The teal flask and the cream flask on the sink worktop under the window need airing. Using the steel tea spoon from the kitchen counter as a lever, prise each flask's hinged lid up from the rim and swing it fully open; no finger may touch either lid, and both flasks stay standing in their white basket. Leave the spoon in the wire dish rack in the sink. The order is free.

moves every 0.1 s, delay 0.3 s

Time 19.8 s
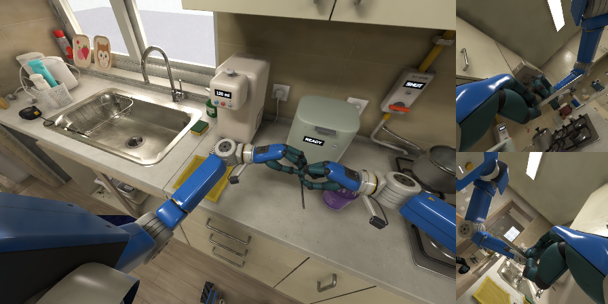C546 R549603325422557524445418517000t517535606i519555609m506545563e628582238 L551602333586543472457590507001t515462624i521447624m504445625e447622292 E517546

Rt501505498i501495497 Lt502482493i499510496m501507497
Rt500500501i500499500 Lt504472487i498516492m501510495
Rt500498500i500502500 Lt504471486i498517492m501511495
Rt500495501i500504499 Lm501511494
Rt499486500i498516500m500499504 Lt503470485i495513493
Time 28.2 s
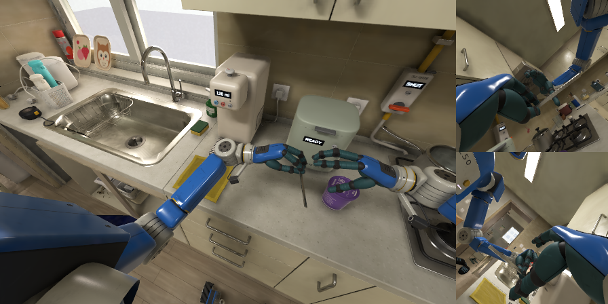C546 R562593321422557524445418517096t515487623i521604625m504606625e632573231 L551602333586543472457590507000t515460623i523448625m503446625e447622292 E517546

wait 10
Lt503473487m502511494
hold
hold
Lm500513493
hold
hold
Lt503472486m503508495
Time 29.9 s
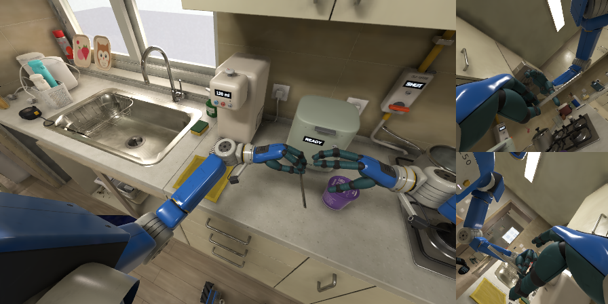C546 R562593321422557524445418517096t515487623i521604625m504606625e632573231 L551602333586543472457590507000t515460623i523448625m505446625e447622292 E517546

hold
hold
Lm501511494
Lm501513493
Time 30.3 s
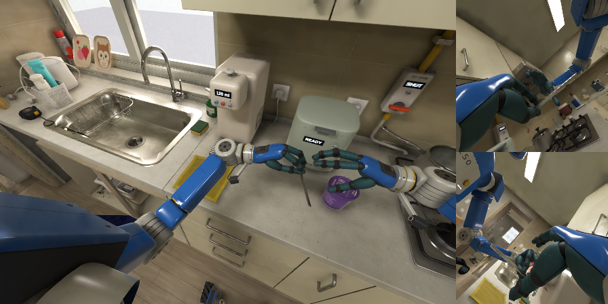C546 R562593321422557524445418517096t515487623i521604625m504606625e632573231 L551602333586543472457590507000t515461623i523448625m501448624e447622292 E517546

hold
Li497514493m501512494
hold
hold
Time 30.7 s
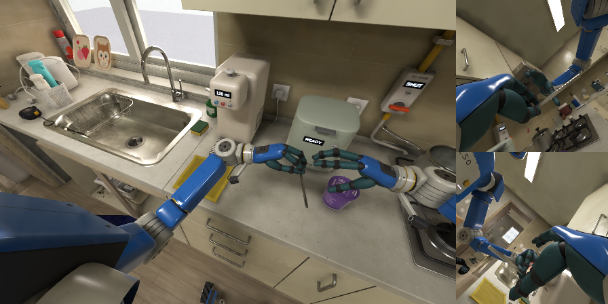C546 R562593321422557524445418517096t515487623i521604625m504606625e632573231 L551602333586543472457590507000t515460623i523448625m503446624e447622292 E517546

Lm503510495
Lm503508495
hold
Lm501512494
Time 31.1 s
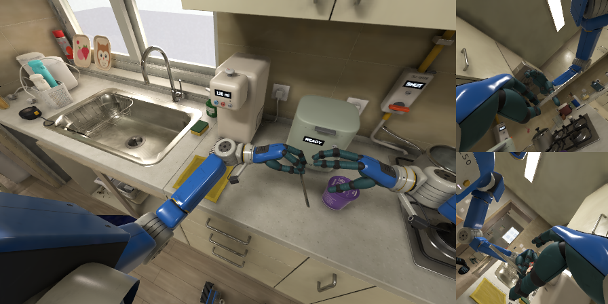C546 R562593321422557524445418517096t515487623i521604625m504606625e632573231 L551602333586543472457590507000t515460623i523448625m501447624e447622292 E517546

hold
hold
Lm503510494
hold
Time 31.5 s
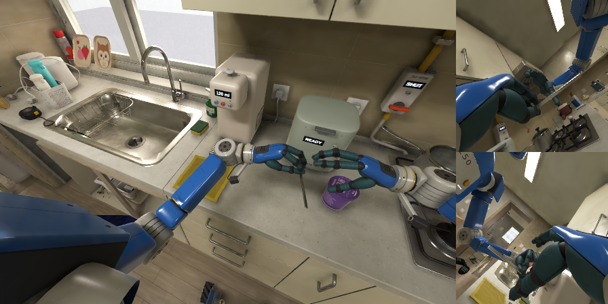C546 R562593321422557524445418517096t515487623i521604625m504606625e632573231 L551602333586543472457590507000t515460623i523448625m503446624e447622292 E517546

hold
Lm500513493
hold
hold
